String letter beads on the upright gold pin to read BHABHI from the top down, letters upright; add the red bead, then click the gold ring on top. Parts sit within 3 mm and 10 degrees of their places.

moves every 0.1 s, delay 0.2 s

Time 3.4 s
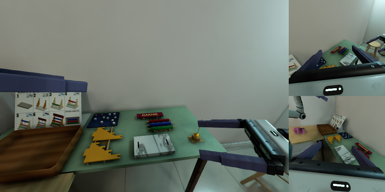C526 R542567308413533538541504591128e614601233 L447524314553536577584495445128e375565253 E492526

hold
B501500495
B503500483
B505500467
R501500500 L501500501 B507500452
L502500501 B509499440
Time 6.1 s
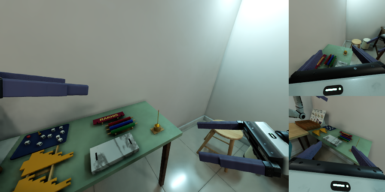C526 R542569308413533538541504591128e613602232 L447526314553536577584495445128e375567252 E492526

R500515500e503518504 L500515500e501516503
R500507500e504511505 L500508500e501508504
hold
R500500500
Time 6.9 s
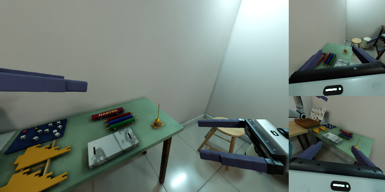C526 R542567308413533538541504591128e614601234 L447524314553536577584495445128e375565253 E492526

E540513
E567521
E580525
E571522
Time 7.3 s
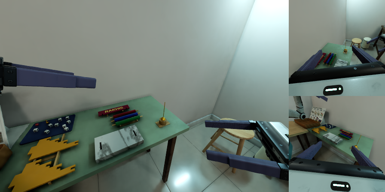C529 R552566302419533549553504585128e613600218 L459523320562536569576495435128e380564269 E500528

E545514
hold
hold
hold
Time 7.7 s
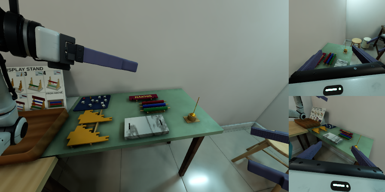C533 R568565287433533567572504569128e608598191 L483521327577536552558495418128e394562297 E514533

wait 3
L500501501
L496506508498496501500
L487517524495488502500e488499492
L474532541491479503500e478498484
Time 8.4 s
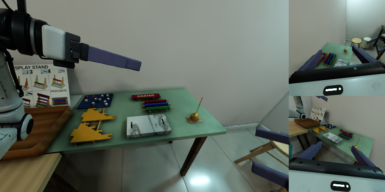C533 R569564286434533568572504569128e608598190 L484522328577536552557495418128e394562297 E514533

L458547553489471504500e473496477
L442555557489465506500e469495473
L428558553491462507500e467490469
L421555543494463508500e470488469
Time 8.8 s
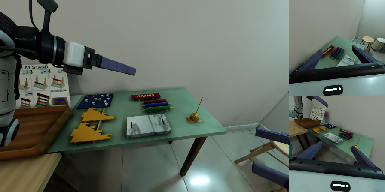C533 R569564286434533568572504569128e608598190 L470538347554548569582489444128e383561288 E514533

L423547531497468508500e474487470
L435535519499475507500e481488476
L454522510500483506500e489492485
L477510504500492503500
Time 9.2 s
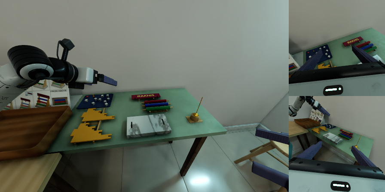C533 R569564286434533568572504569128e608598190 L441558362513557581599495488128e374557278 E514533

L493503501500497501500
hold
hold
hold
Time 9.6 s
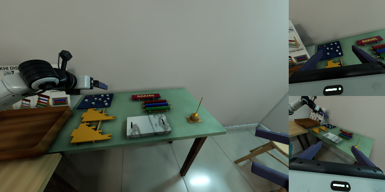C533 R569565286434533568572504569128e607598190 L428564365497557582600500503128e371555273 E514533

L495508500500498500460
L488518502500494500460
L479529503499490500460
L474537503499487500460
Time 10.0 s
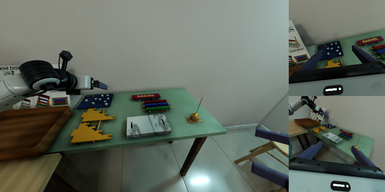C533 R569565286434533568572504569128e607598190 L427565365496557582600500505128e370555273 E514533

L471540503499485500460
L470540502499484500460
L474535502499486500460
L480528502499489500460
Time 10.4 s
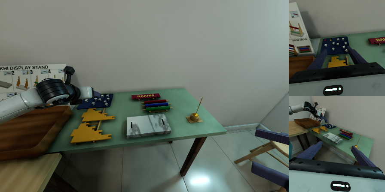C533 R569565286434533568572504569128e607598190 L415582366479559578597500526088e369558270 E514533

L486521501499492500473
L491513501499494500500
L496507500
L499502500
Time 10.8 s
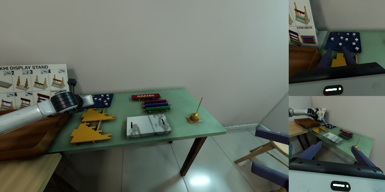C533 R569565286434533568572504569128e607598190 L407594367467560573591500541048e371561271 E514533

hold
hold
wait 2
L507500510499502500496
L516500521498504499500
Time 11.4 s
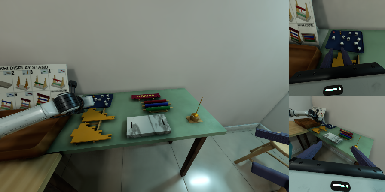C533 R569565286434533568572504569128e607598190 L406595367466560573591500542034e371562271 E514533

L526502531498507499500
L531503538498509499500
L531504537498509499500
L526504532498508499500e521506521
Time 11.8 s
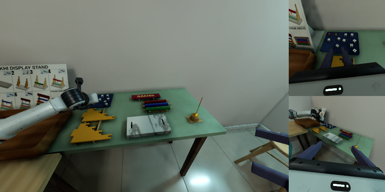C533 R569565286434533568573504569128e607598190 L414595377472563573594500535030e379569281 E514533

L519503523499506499500
L513502515500504500500
L506501507500502500500
hold
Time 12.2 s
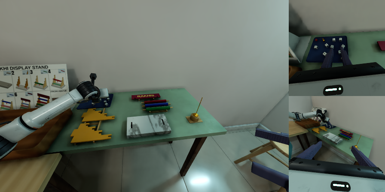C533 R569565286434533568573504569128e607598190 L424597390481565573597500525030e387571288 E514533

L500500500
hold
L500502501
L499508503
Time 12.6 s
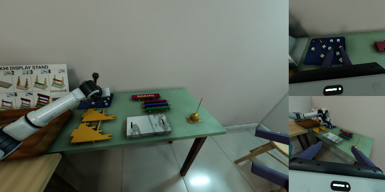C533 R569565286434533568572504569128e607598190 L425597391481565574597500524030e387571288 E514533

L499516506500501500500
L499519505
L500517501
L500510500
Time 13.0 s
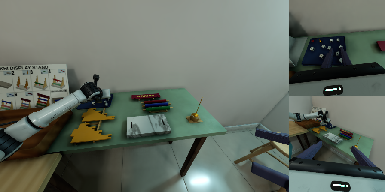C533 R569565286434533568572504569128e607598190 L425602392482565574597500524030e388573288 E514533

hold
L500500500
L500500500500500500479
hold
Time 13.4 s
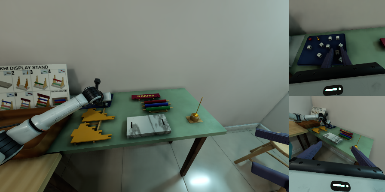C533 R569565286434533568572504569128e607598190 L425605393482565574597500524030e388574287 E514533

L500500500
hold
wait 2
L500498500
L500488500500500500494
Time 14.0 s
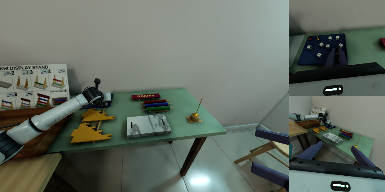C533 R569565286434533568572504569128e607598190 L425605393482565574597500524015e388574287 E514533

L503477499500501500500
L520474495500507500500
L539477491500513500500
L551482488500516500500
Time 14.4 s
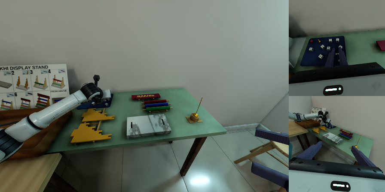C533 R569565286434533568572504569128e607598190 L426599392483565574598500522015e388573288 E514533

L555486487500517500500
L556487487500518499500
L556488486500519499500
L556488486500519500500
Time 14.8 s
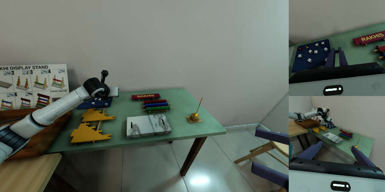C533 R569565286434533568572504569128e607598190 L451591386504565576600500494015e392572292 E514533

L556487486500518500500
L555487485500518500500
L555487485500518500500
L555487485500518499500
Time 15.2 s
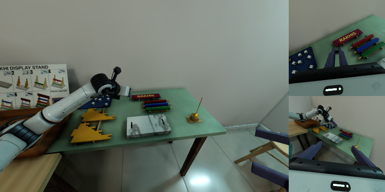C533 R569565286434533568573504569128e607598190 L476585380525565572594501467014e400572298 E514533

L555487485500518499500
L555488485500518500500
L555488485500518500500
L554487484500518499500
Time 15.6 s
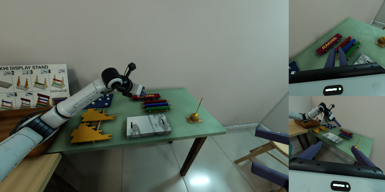C533 R569565286434533568573504569128e607598190 L500579374543565562582500443014e411570304 E514533

L554488483500518499500
L554488484500518500500
L552488484500517500500
L545490486500515500500
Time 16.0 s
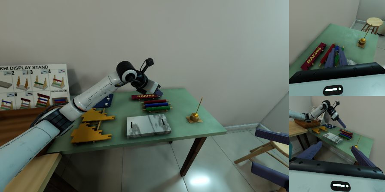C533 R569565286434533568573504569128e607598190 L524574367559565548563500423014e424567309 E514533

L537492488500513499500
L527494492500509499500
L518496495500506500500
L512497496500504500500
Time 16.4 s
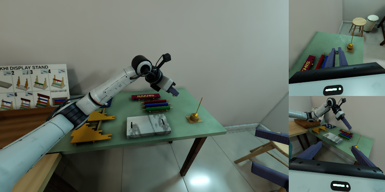C533 R569565286434533568573504569128e607598190 L541570362567565536547500412014e436563311 E514533

L508498497501503499500
L504499499
L501500500500500500500
hold
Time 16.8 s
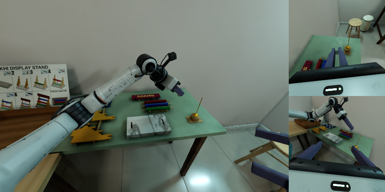C533 R569565286434533568572504569128e607598190 L545570361569564533543500410014e438562312 E514533

hold
L511496496500504500500
L523492492500508500500
L535488489500511500500
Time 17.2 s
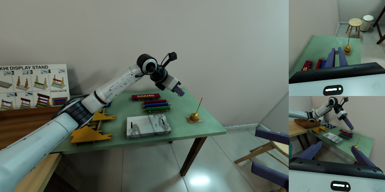C533 R569565286434533568572504569128e607598190 L547569360570565531541500409014e440561312 E514533

L542487487500514500500
L541487487500514500500
L535489489500511500500
L525493492500508500500
